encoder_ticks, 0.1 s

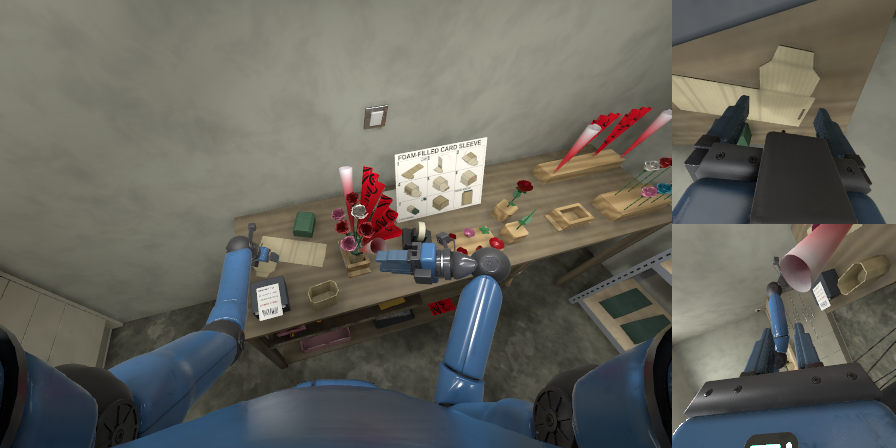R joints 20 -7 126 73 -105 -151, 405 -116 382, 24 90 -38, -16 -35 -93, 30. L joints 10 17 59 8 -56 158, 597 279 55, 37 -6 -93, 16 99 0, 94. Torso joints 845. Base. Head 0 54. Camera 103 0 961, 58 0 -81, 0 -100 0
2278,1971,3478,2875,856,332,30,2161,2242,2722,2143,1415,3840,94,845,0,0,2048,2048,2667

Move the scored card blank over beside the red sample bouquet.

2279,1972,3477,2875,855,332,30,2161,2253,2687,2146,1439,3836,94,845,0,0,2048,2046,2666
